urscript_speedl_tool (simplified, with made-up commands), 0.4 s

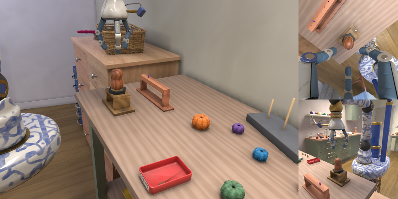R -110 159 749, 0 100 0, -69 0 -72, 62, tips 0 -39 146, 34 19 147, -34 20 147. Base. Camera 391, 1 43 90, 100 -3 0

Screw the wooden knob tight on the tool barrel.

speedl(in_tool([0.000, 0.000, -0.005, 0.00, 0.00, 0.00]), a=5)
rq_move(143)
set_thumb([0.000, 0.000, 0.000])
set_index([0.000, 0.000, 0.000])
set_middle([0.000, 0.000, 0.000])
set_base([0.000, 0.000, 0.000])
